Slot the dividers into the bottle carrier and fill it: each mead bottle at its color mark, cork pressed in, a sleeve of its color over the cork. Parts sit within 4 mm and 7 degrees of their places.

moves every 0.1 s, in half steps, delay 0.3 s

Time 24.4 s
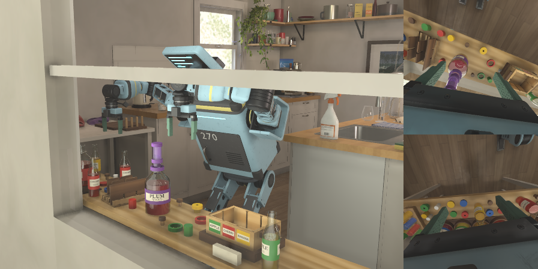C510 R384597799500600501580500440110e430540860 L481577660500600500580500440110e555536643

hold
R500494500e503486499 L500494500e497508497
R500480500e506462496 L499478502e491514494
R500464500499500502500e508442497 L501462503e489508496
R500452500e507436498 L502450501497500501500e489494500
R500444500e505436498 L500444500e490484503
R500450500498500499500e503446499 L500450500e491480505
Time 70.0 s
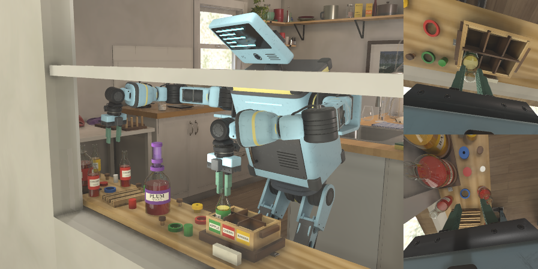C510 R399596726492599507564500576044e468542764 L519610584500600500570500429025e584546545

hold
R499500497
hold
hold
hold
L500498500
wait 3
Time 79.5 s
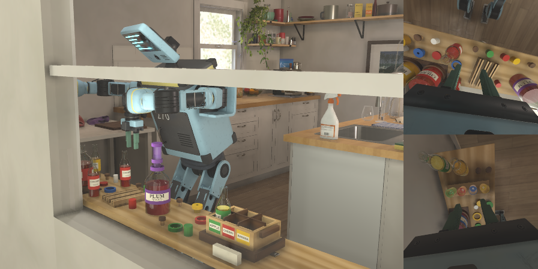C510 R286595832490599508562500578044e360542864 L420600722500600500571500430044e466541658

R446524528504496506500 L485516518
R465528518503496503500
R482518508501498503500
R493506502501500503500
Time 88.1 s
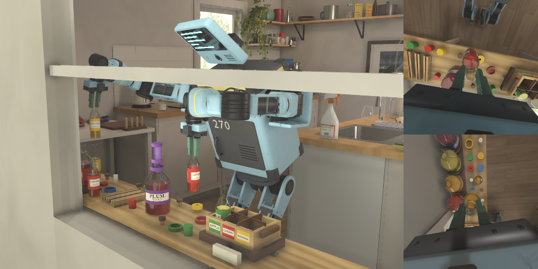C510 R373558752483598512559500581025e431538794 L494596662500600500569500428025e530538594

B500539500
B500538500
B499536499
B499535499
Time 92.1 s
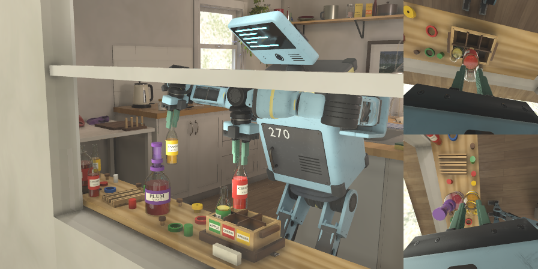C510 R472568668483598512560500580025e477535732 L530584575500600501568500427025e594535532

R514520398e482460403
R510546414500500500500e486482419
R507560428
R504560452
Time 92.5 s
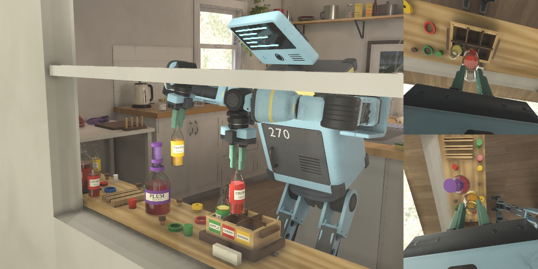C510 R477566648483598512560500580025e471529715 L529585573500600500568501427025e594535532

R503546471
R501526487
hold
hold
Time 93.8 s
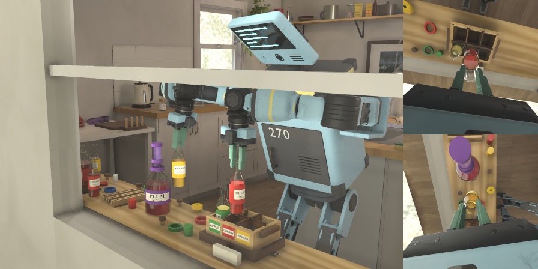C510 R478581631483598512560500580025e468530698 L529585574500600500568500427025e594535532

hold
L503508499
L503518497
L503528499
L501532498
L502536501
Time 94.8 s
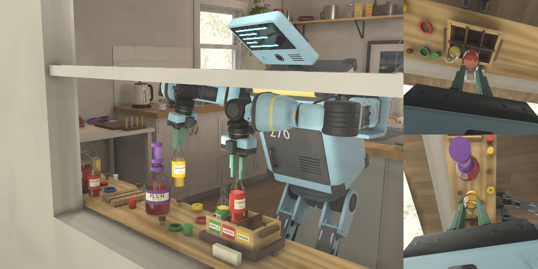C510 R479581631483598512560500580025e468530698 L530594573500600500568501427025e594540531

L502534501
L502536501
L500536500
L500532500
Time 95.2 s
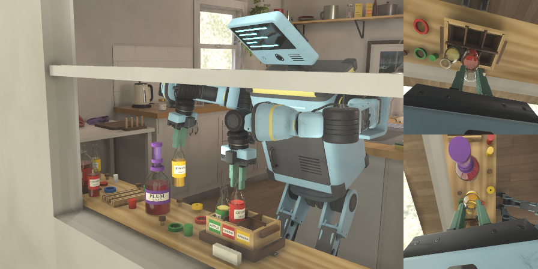C510 R479581631483598512560500580025e468530698 L530602573500600500569501427025e594544531

L502526501
L502514501
L500508500
hold
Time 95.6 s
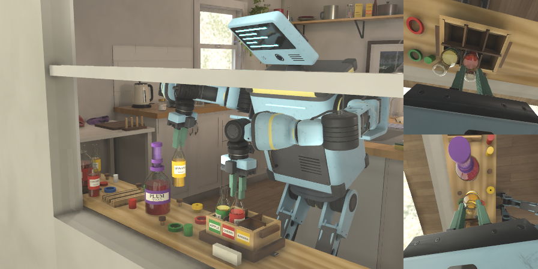C510 R479581631483598512560500580025e468530698 L530610573500600500569500427025e594549532

L500508500500500500500
hold
hold
L500498500
hold
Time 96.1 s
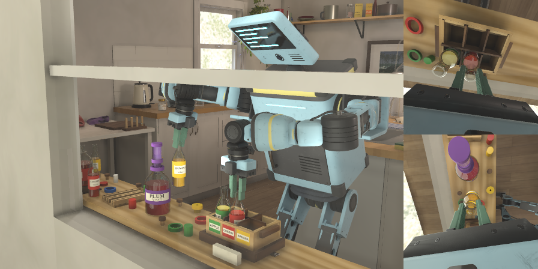C510 R479581631483598512560500580025e468530698 L530610573500600500569500427025e594549532

hold
hold
L500502500500500500519
L500506500
L501510498
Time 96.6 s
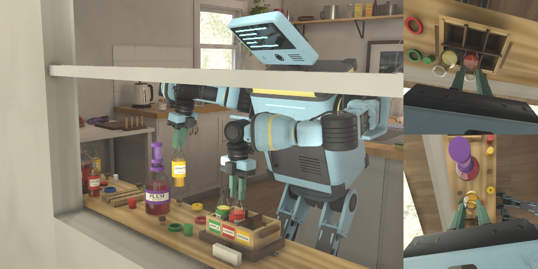C510 R479581631483598512560500580025e468530698 L530610573500600500569500427025e594549532

hold
hold
L502498501
R500496500 L504488501
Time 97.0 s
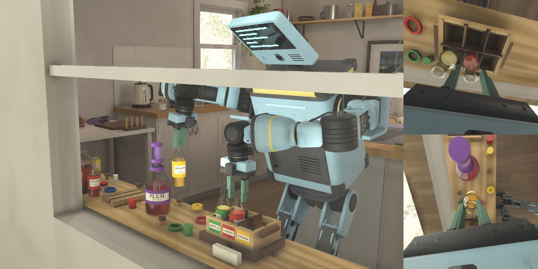C510 R479581631483598512560500580025e468530698 L530611573500600500569500427044e594549532

L506462500
R511494494 L514436501
R535486482 L527418502
R561474466 L542412502
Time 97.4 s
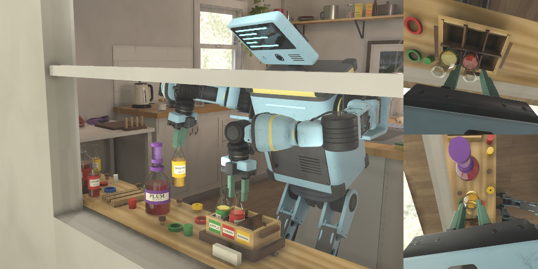C510 R479580631483598512560500580025e468530698 L530609573500600500569500427044e594549532

R578464455 L558416501
R586462450500498500500e513468417 L565422504
R586462446501492498500e518460415 L567424505
R584460440501488498500 L569424505
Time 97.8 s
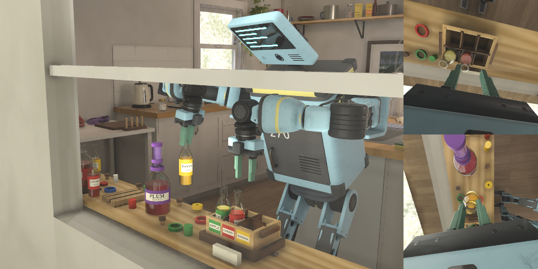C510 R490576625483598513560500580025e468526688 L539590574500600500569500427044e601539528

R581462437500482500500e538444418 L569428504e550458487
R576460433498478499500e544444421 L569424504e551454490
R571462429498478499500e547462419 L571424504e552458493
R567468423500478500500e548478416 L569428504e550462492
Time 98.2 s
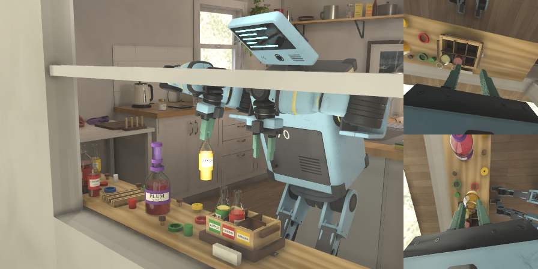C510 R505569614483598512555499584025e472520674 L552576575500600500568500427044e608533525

R563472417500476500500e554484416 L568428503e550462498
R560478414498478499500e557490421 L567428505
R555486410498482499500e560496425 L564430506
R551496408500488500500e567504421 L554440504
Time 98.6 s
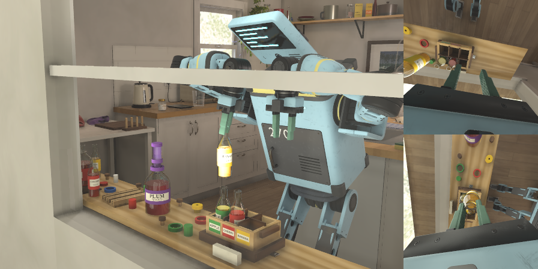C510 R520562598481598509540499592025e482511656 L567560575500600500568500427044e620523524

R547510407e570512424 L542456502
R539528410e565520433 L528470500e530478505
R531556426e552534445 L513486501
R520578450e531542460
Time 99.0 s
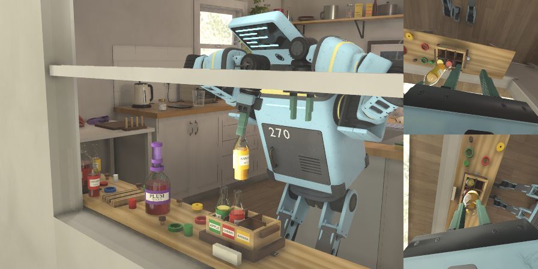C510 R532560578480598507529499596025e495511638 L580546576500600500568500427044e630516524

R508590473
R500582489
R501564498
R502542501
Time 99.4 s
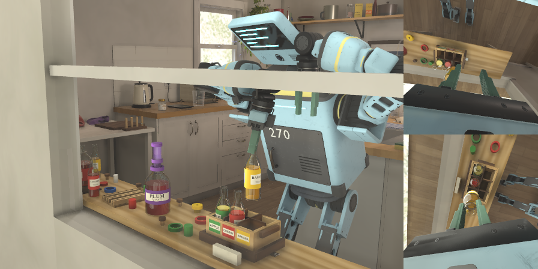C510 R538575564480598506529500596025e507520625 L582543576500600500568500427044e634513525

R499520502
hold
hold
hold
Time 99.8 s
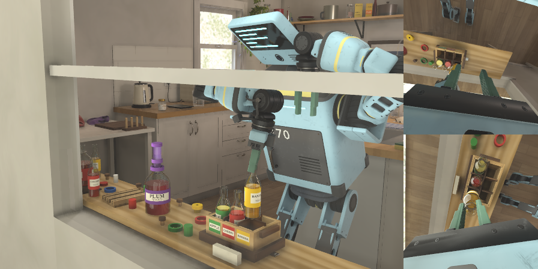C510 R538585563480598506529500596025e506525624 L582543576500600500568500427044e633513525

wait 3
R499508497
R497518497
R496528499
R498532499e498514499
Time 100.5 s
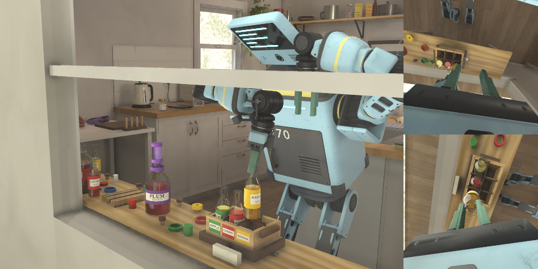C510 R538586564480598506529500596025e506526624 L582543576500600500568500427044e633513525

R500538500e501512498
R502536501
R502536501
R502534501
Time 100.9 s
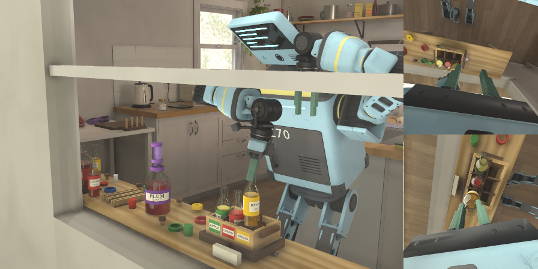C510 R537594563480598506529500596025e506529623 L582543576500600500568500427044e634513525

R500536500
R500536500
R500536500
R500534500
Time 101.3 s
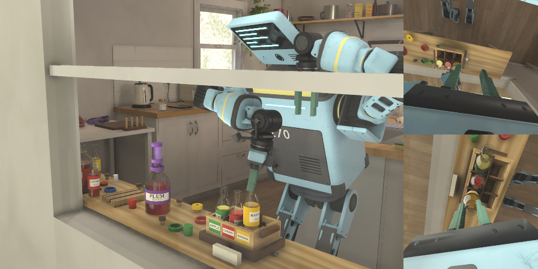C510 R537602563480598506529500596025e506534622 L582543576500600500568500427044e634513525

R500532500
R502526501
R502514501
hold
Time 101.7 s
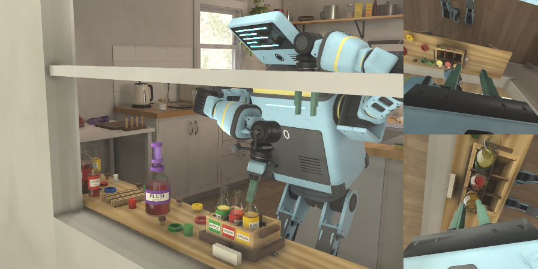C510 R537609563480598506529500596025e506538622 L582543576500600500568500427044e634513525

hold
hold
hold
hold
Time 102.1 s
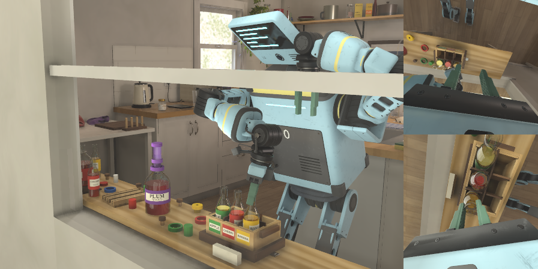C510 R537610563479598506529500596025e507539621 L582543576500600500568500427044e634513525

R500498500500500500500
hold
hold
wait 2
R500502500500500500519
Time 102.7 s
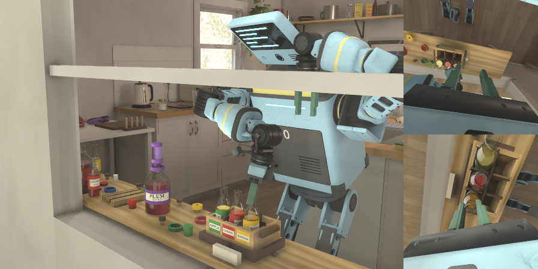C510 R537610563479598506529500596025e507539621 L582543576500600500568500427044e634513525

R500506500
R499508502
R499506502
hold
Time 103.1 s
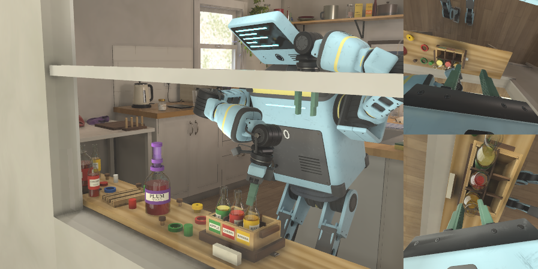C510 R537611563479598506529500596039e507539621 L582543576500600500568500427044e634513525

R500500500
R500492500 L497502503
R497464501499502497500 L480518514
R491436505499504497500 L461536528
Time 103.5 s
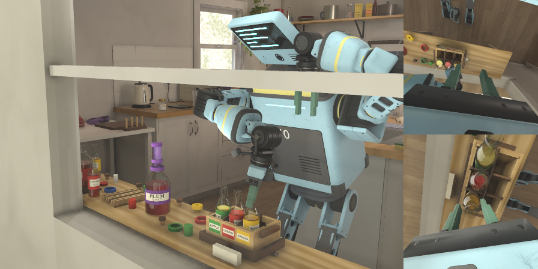C510 R537612563479598506529500596044e506540621 L582543576500600500568500427044e634513525

R474418518499510497500 L444550538
R455418532500516496500e455450538 L436556544e422506512
R437436546498524493500e438458555 L432560547e421506514
R422456556497530492500e428474568 L434558547
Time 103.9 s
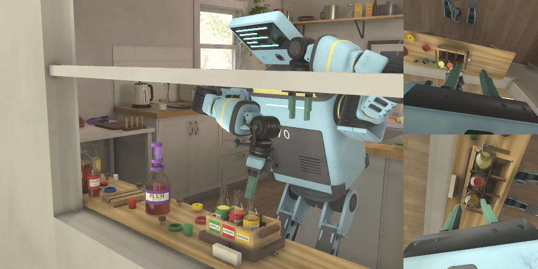C510 R535600565481598506532500595044e503534624 L575550581500600500568500427044e624514526

R416472560497534492500e427486577 L435558545
R414478561497534492500e431490583 L433560545
R414480561497534492500e436496587 L433560545
R411478562496534494500e443494590 L435558545
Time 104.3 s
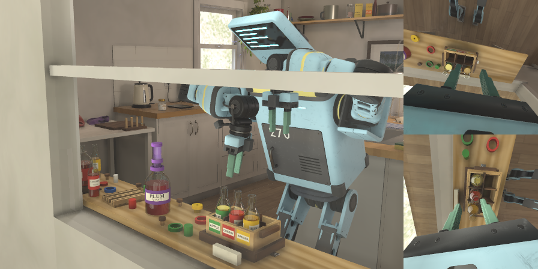C510 R520589576488599507551500586044e488527638 L561563591501600500568499427044e606516530

R411480562494534493500e451494592 L440554543
R414478561494534493500 L447546537
R414482561494534493500 L459538527
R414482561493534495500 L471526519
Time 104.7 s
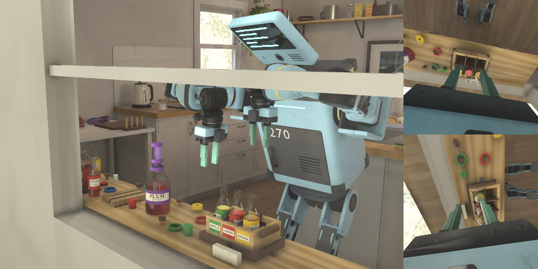C510 R504585588494600505569500573044e478527653 L548574599501600500569499427044e594520536

R415478563493534495500 L486512509
R415478563493534495500e485498588
R415480563493534497500e490500586
R417480564493534497500e495500584
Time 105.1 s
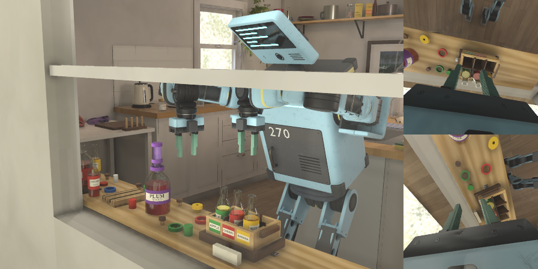C510 R485581601499600501585500553044e470527673 L540581605501600500569499427044e584524542

R416478566493534497500
R417480569492534499500
R418480571492534499500
R420480572492534499500
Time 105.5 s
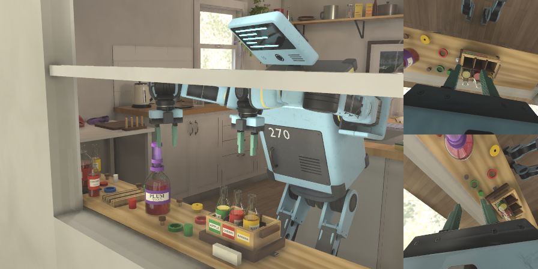C510 R467577615502600494596500530044e468527692 L540581605500600500569500427044e584525542

R421484574491536501500e513508572
R426494579491536501500e515508570
R434514581491532501500
R445534579493530502500
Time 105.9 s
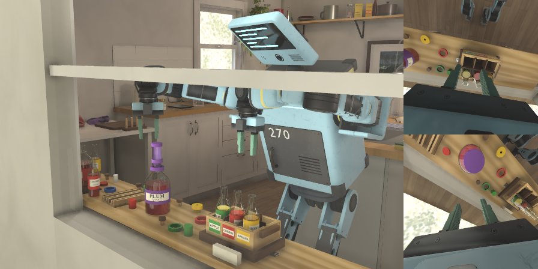C510 R450572630501599487600500504044e469530709 L540581605500600500569500427044e584525542

R462556569495524502500
R480566557496518500500
R492558542497512501500
R500542528
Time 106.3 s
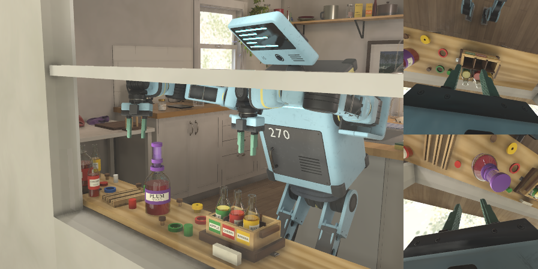C510 R437577647496598481598500480044e473534724 L540581605500600500569500427044e584525542

R501522513
R501506503500500500500
R500498500
hold
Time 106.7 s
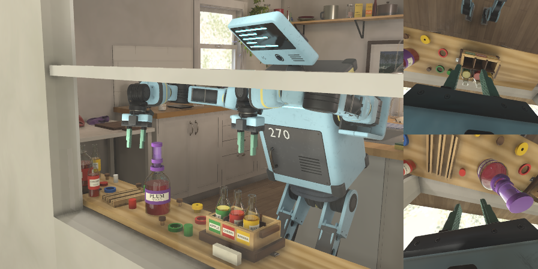C510 R436588656494598480596500474044e477539733 L540581605500600500569500427044e584525542

R500500500
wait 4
B500498500
B500496500
B500495500
B500494500
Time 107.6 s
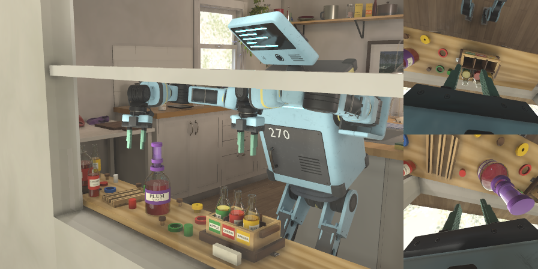C510 R436588656494598480596500473044e477539733 L540581605500600500569500427044e584525542

B500492500
B500490500
B500488500
B500486500
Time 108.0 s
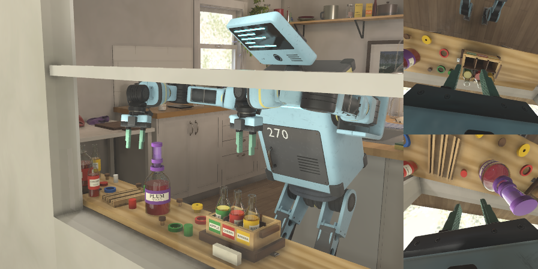C510 R434588657494598480596500473044e476539735 L539581606500600500569500427044e582525543

B500485500
B500483500
B500482500
B500480500
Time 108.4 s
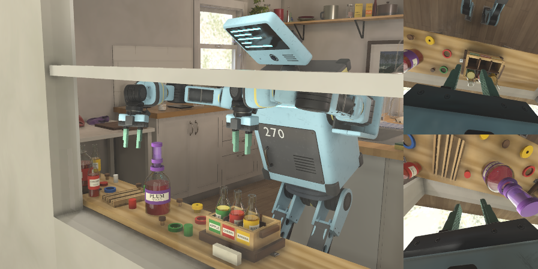C510 R430588661494598480596500473044e471539739 L535581610500600500569500427044e578525548

B501479500
B501478500
B500476500
B500475500
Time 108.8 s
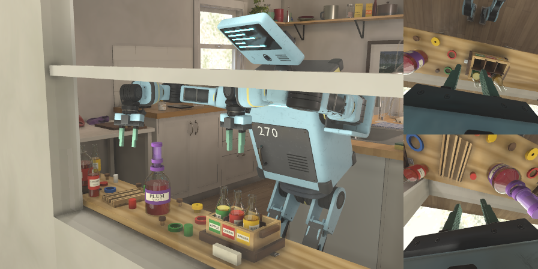C510 R426588666494598480596500473044e467539744 L530581615500600500569500427044e573525552

B500473500
B500472500
B500470501
B500470501
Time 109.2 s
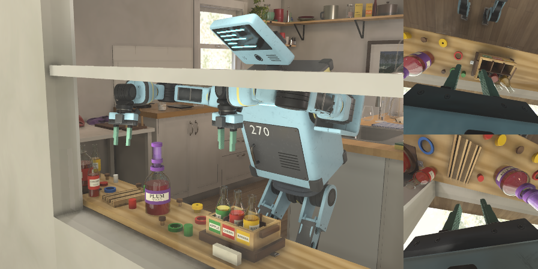C510 R418588673494598480596500473044e459539751 L523581622500600500569500427044e566525559

B501469500
B501467500
B500466500
B500465500
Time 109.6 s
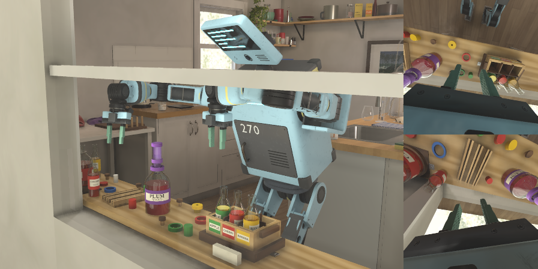C510 R410588682494598480596500474044e451539759 L514581631500600500569500427044e558525568

B500465500
L500500500 B500464500
B500463500
B501462500
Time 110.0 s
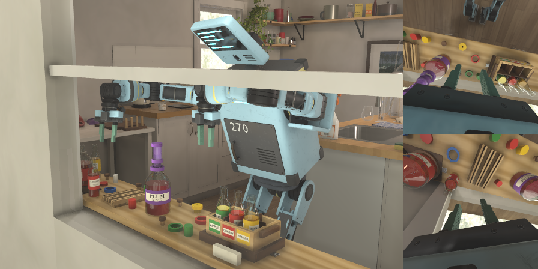C510 R399588692494598480596500474044e440539770 L504581642500600500569500427044e547525578

B501461500
B500461500
B500460500
B500460501
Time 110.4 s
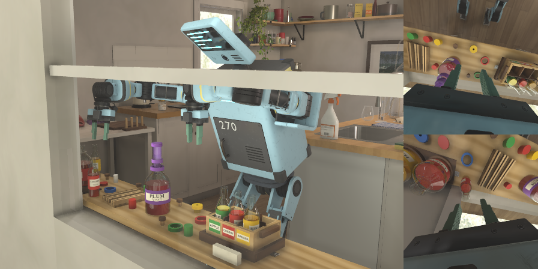C510 R388588703494598480596500474044e429539781 L492581653500600500569500427044e536525590

B500459501
B500459500
B501459500
B501459500
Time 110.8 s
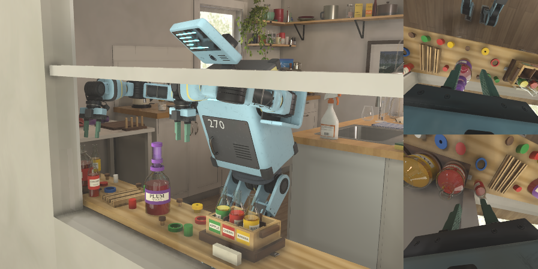C510 R376588715494598480596500474044e417539793 L480581665500600500569500427044e524525602

B500459500
B500458500
B500458500
B501458500
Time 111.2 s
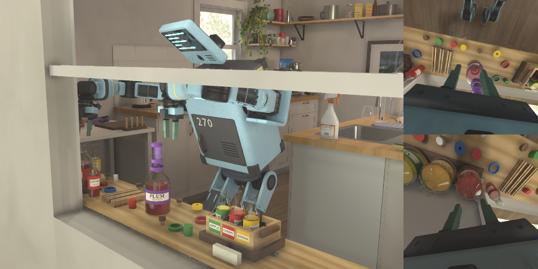C510 R362588729494598480596500474044e401539809 L466581679500600500569500427044e508525618

B501459500
B500459500
B500459500
B500459501
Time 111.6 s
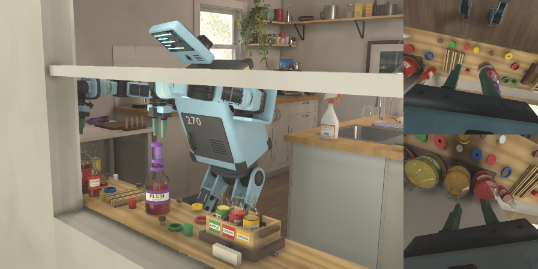C510 R351588741494598480596500474044e392539818 L455581690500600500569500427044e499525627

B500459501
B500460500
B501462500
B501462500
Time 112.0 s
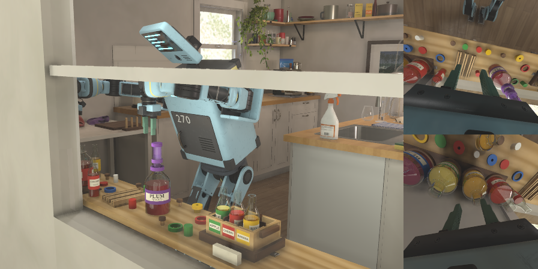C510 R338588753494598480597500474044e379539831 L443581703500600500569500427044e486525640

B500462500
B500462500
B500464500
B500465500
